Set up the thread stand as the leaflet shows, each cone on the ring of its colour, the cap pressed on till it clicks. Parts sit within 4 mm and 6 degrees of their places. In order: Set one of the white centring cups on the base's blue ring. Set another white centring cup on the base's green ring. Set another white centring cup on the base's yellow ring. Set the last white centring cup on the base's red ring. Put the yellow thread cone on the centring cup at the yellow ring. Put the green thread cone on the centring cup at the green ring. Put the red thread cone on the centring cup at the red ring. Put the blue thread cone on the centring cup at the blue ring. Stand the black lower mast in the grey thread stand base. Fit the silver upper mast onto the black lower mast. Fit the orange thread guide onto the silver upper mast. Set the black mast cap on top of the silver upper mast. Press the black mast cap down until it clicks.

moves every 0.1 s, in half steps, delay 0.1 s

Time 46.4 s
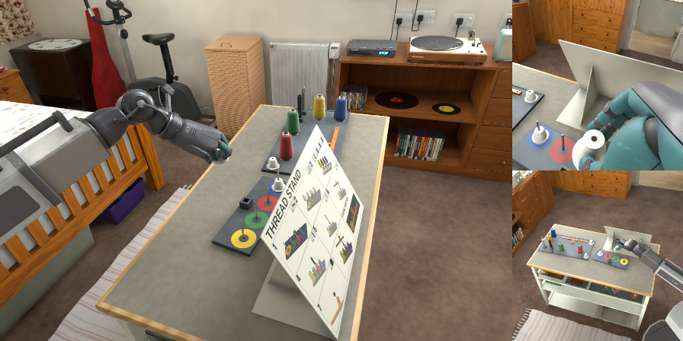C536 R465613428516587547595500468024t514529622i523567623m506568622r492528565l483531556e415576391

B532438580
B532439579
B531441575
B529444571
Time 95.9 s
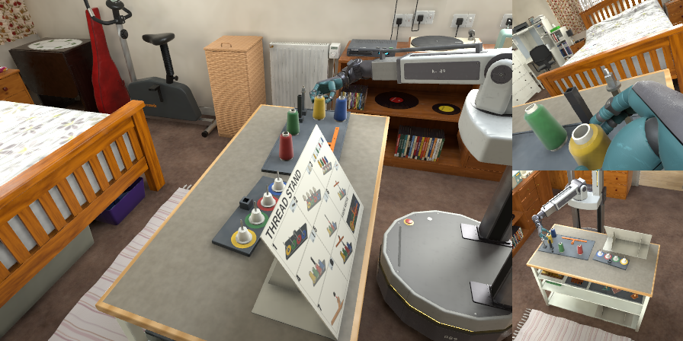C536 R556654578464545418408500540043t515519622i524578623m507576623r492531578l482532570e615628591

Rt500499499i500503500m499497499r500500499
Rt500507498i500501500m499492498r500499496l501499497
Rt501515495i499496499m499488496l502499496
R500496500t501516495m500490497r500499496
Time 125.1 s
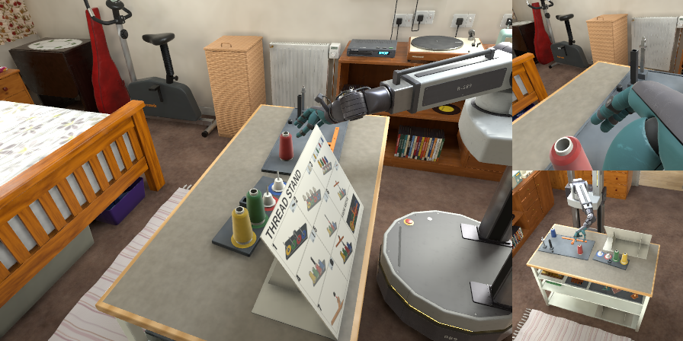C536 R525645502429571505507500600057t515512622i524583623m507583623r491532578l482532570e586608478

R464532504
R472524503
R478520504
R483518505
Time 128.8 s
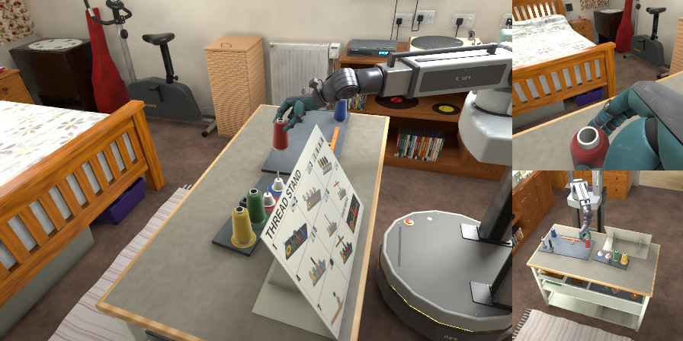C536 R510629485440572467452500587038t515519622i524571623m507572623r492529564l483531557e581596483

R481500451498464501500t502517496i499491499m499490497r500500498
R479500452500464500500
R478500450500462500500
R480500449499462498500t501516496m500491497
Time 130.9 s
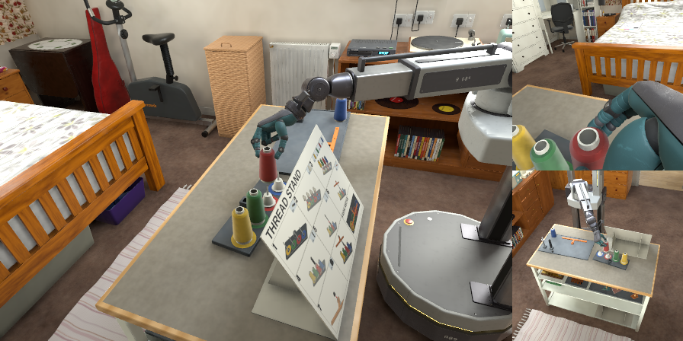C536 R497631444481574435404500529039t515518622i524571623m507571623r492529565l483531558e558596477

R493504481t502521495i499491498m499491497l501500500
R496508493t502519495
R498514501498500501500t501516496i499492498r500500498
R501528502
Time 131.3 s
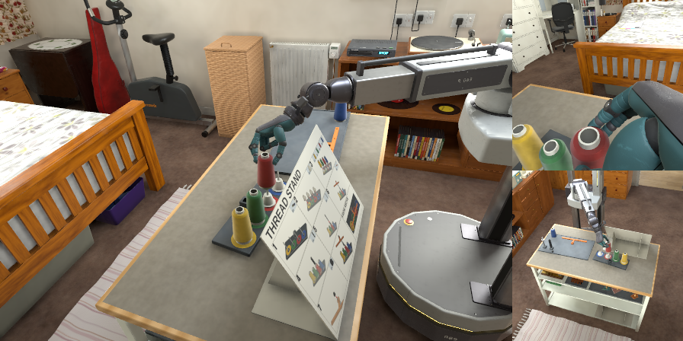C536 R496633441481573435404500529038t515519622i524571623m506572623r492529565l483531557e557598474

R501542502t502521495i499490499m500490497
R499550502t502523494m500489497
R499550504
R499544504t501521495i499490498m500490497
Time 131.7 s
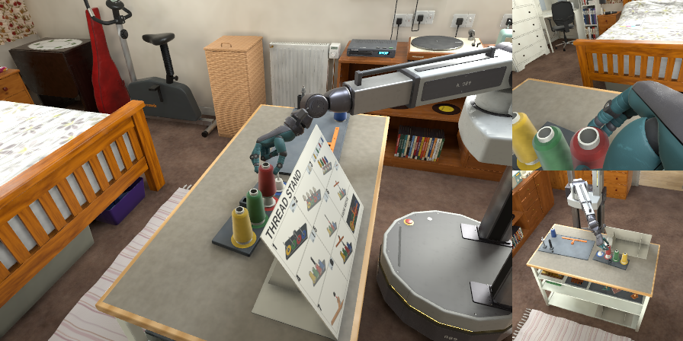C536 R496642441480573434404500529038t515519622i524571623m506571623r492529565l483531557e557605474

R501536502t501517496i499491498m500491497
R501526502t501513497i499493499m500493498
R501516502t501509498i499495499m500495498l500501500
R499508502t500503500i500498500m500498500r500500499l501500500
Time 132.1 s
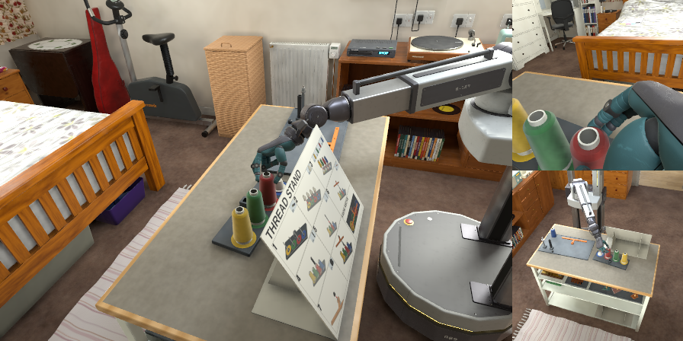C536 R496649441480573434404500529038t515518622i524571623m507572623r492529565l483531557e557612474

Rt500501500i500501500m500501500r500500501l500500501
Rt499500500r500500501l500499500
Ri500501500m500501500
Rt500499500i500501500m500501500r500500499
Rt500498500i500503500m500503500
Rt500494500i500508500m500508500r500500503l500501504
Ri500508500r500499505l500500505
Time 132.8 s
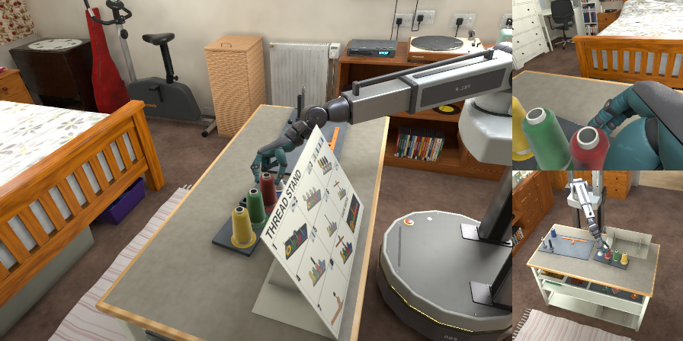C536 R496650441480573435404500529043t515516622i524573623m507574623r492529565l483530557e557613474

Rt500497500r499501510l500501510
Rt500501500l500501505
Rt500503500r499502505l500501503
Rr500501503l500501502
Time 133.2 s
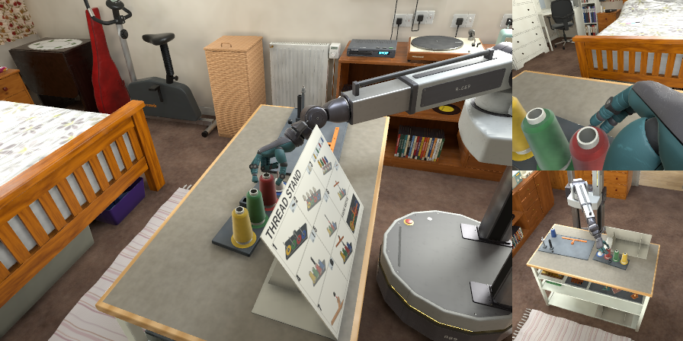C536 R496650441480573435404500529054t515512622i524581623m507581623r492530574l482531565e557613474

Rr500501503l500501506
hold
hold
R505482517
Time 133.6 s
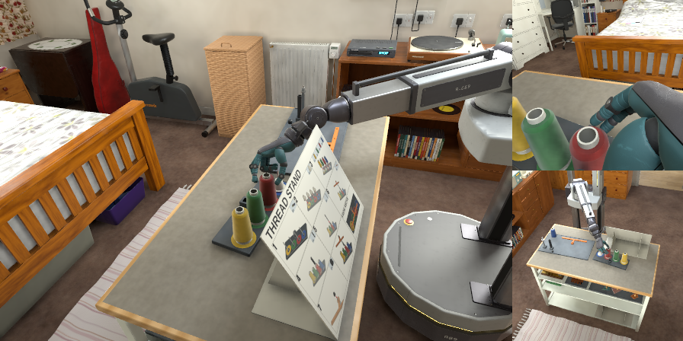C536 R496650441480573435404500529053t515514622i524581623m507581623r492531578l482532569e557613474

R509464533
R505448540
R493436537
R465430518
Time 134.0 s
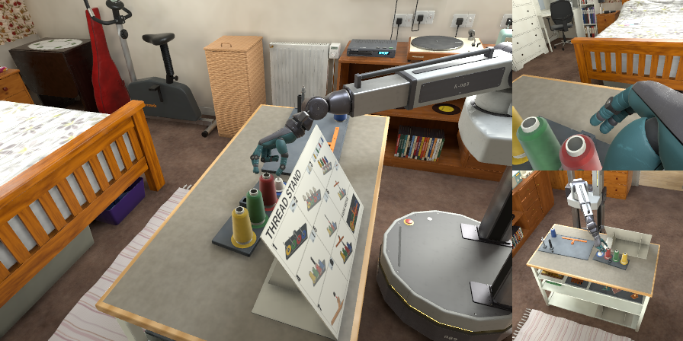C536 R497641448480573435404500529053t515514622i524581623m507581623r492531578l482532570e558604481

R441428495
R432432485
R438440486
R456456489
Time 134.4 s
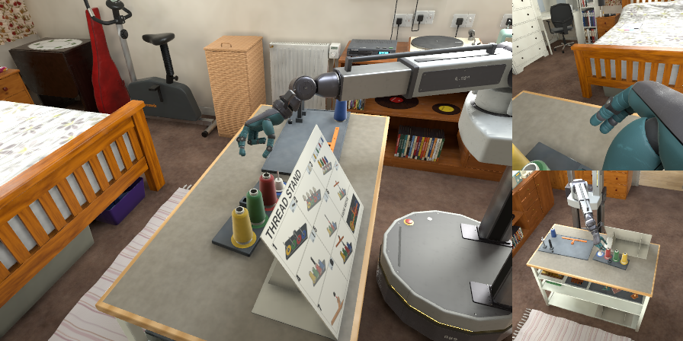C536 R485627447481573435404501529053t515514622i524581623m507581623r492531578l482532570e545592478

R471470493
R485484498
hold
hold
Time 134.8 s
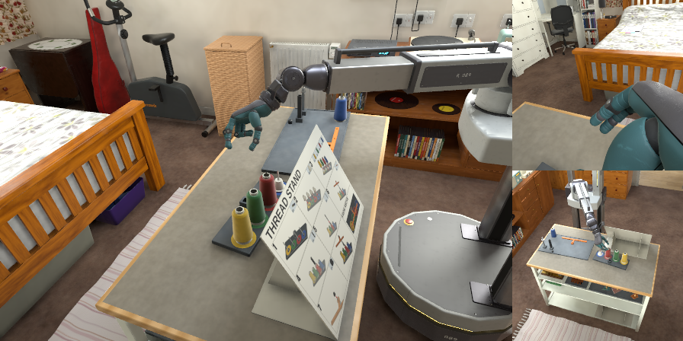C536 R479621445481573435404501529053t515514622i524581623m507581623r492531578l482532570e541588477

hold
B496500500
B483500500
B468500500
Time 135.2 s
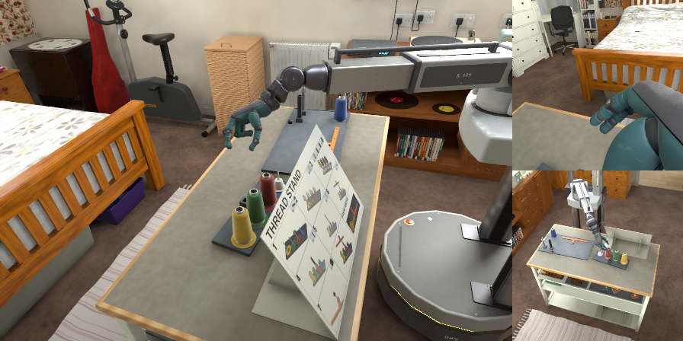C536 R480622445481573434404501529053t515514622i524581623m507581623r492531578l482532570e541588477

B458501499
B457501499
B467500499
B484500500
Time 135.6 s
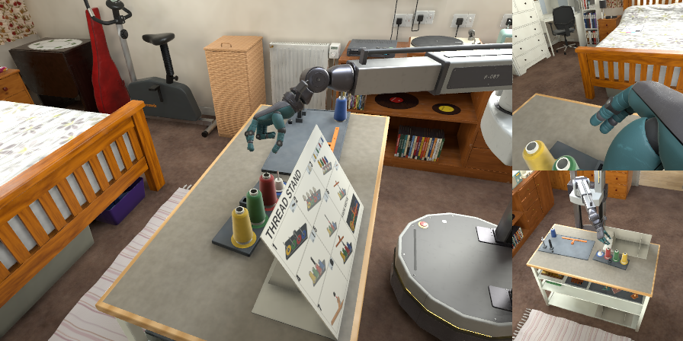C536 R497621439480573435404500529053t515514622i524581623m507581623r492531578l482532570e557588472

hold
hold
hold
hold
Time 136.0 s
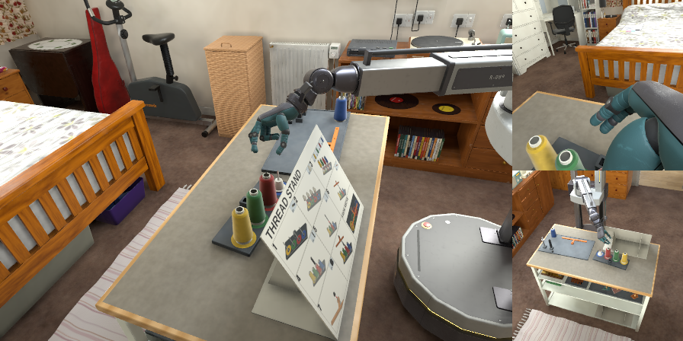C536 R498621438480573435404501529053t515514622i524581623m507581623r492531578l482532570e560588470

hold
hold
hold
R514502519500510500500t500498500i500502500m499502500
R530504540500520500500
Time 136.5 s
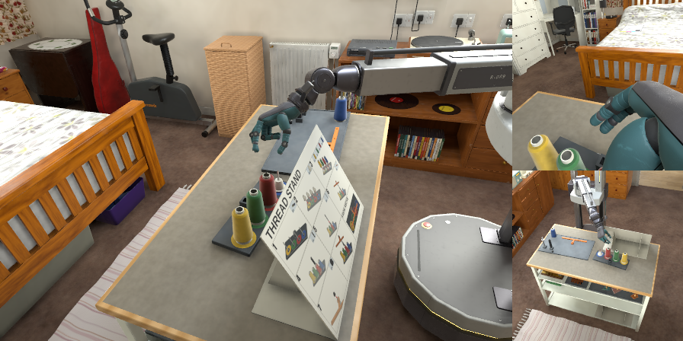C536 R499621439480573435405500530053t515514622i524581623m507581623r492531578l482532570e562588470

R542508555500528500500
R548510563500532500500
R553510566500536500500
R554510568501538498500
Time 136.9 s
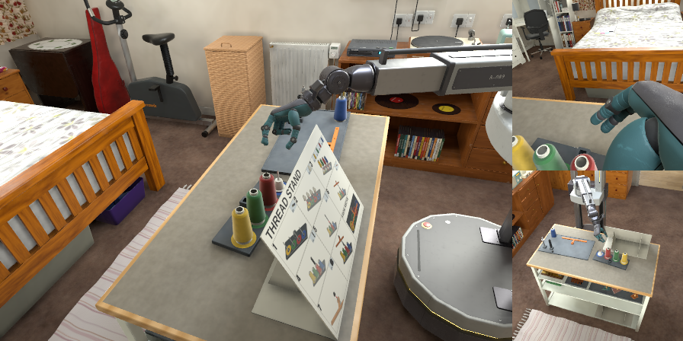C536 R506623449468573439412500547056t515512622i524583623m506583623r492531578l482532570e573590473

R552512569501538498500
R553512571502538499500
R552512569502538499500
R552512569499538498500
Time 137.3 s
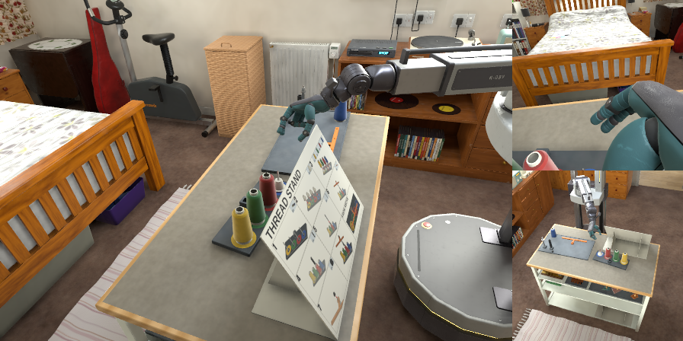C536 R519625466451573453431500572056t515512622i524583623m506583623r492531578l482532570e591592476

R552512569499538498500
R552512569501538498500
R552514569501538498500
R552514569501538498500
